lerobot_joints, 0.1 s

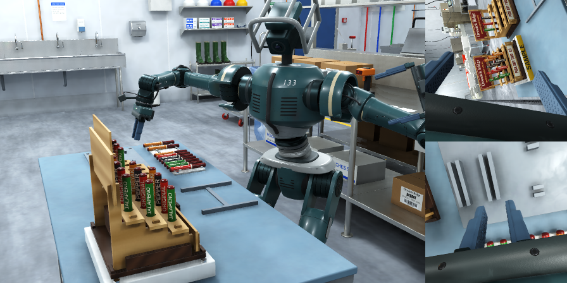R joints 78 105 -74 124 -98 81 50, 334 -480 136, 26 -14 -96, -50 -87 -1, 27. L joints 21 72 31 82 -44 109 -152, 345 445 366, 28 -90 -34, 14 39 -91, 110. Torso joints 359. Base. Camera 1508 763 567, -77 -58 -26, -59 80 -2
{"right_j1.pos": 78.2, "right_j2.pos": 104.8, "right_j3.pos": -74.3, "right_j4.pos": 123.9, "right_j5.pos": -97.8, "right_j6.pos": 80.6, "right_j7.pos": 50.3, "right_grip.pos": 25, "left_j1.pos": 20.9, "left_j2.pos": 71.6, "left_j3.pos": 31.2, "left_j4.pos": 82.2, "left_j5.pos": -43.7, "left_j6.pos": 109.3, "left_j7.pos": -151.6, "left_grip.pos": 100, "t1.pos": 359.3, "forward.pos": 0.0, "left.pos": 0.0, "turn_left.pos": 0.0}

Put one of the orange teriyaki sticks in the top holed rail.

{"right_j1.pos": 79.0, "right_j2.pos": 110.4, "right_j3.pos": -78.0, "right_j4.pos": 118.8, "right_j5.pos": -91.3, "right_j6.pos": 82.6, "right_j7.pos": 38.9, "right_grip.pos": 25, "left_j1.pos": 20.8, "left_j2.pos": 71.5, "left_j3.pos": 31.3, "left_j4.pos": 82.3, "left_j5.pos": -43.8, "left_j6.pos": 109.3, "left_j7.pos": -151.6, "left_grip.pos": 100, "t1.pos": 359.8, "forward.pos": 0.2, "left.pos": 0.0, "turn_left.pos": 0.0}
